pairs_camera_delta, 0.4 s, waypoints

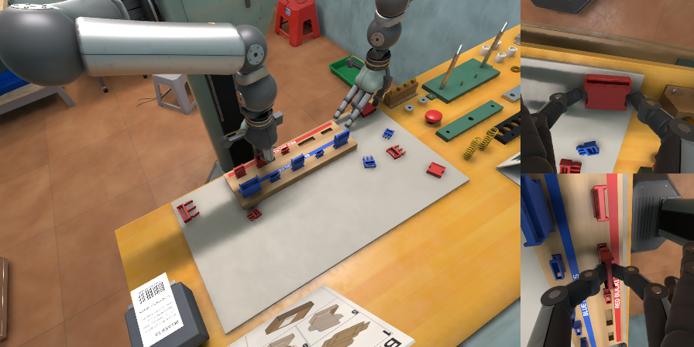R 4 -51 743, 5 45 89, -50 -76 41, 0, tips 0 -6 143, 23 87 141, 0 8 146, -23 78 145. L 324 -202 866, 13 58 80, 83 -50 23, 55, tips 0 36 145, 23 -101 131, 0 -36 147, -23 -99 132. Base. Camera 646, -12 -58 -80

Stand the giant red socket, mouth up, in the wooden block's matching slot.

R: position x=+0 y=+6 z=+9 rotation rx=+0.0 ry=-0.1 rz=+0.1 thumb thumb_x=+0 thumb_y=+26 thumb_z=-17 middle middle_x=+0 middle_y=-43 middle_z=-33 ring ring_x=+0 ring_y=+0 ring_z=+0 | L: position x=+0 y=+0 z=+1 rotation rx=+0.2 ry=+0.1 rz=+0.0 grip=-22 thumb thumb_x=+0 thumb_y=-6 thumb_z=+0 index index_x=+0 index_y=-2 index_z=-2 middle middle_x=+0 middle_y=+7 middle_z=+0 ring ring_x=+0 ring_y=-3 ring_z=-3 | base forward=+0 left=+0 turn_left=+0.0
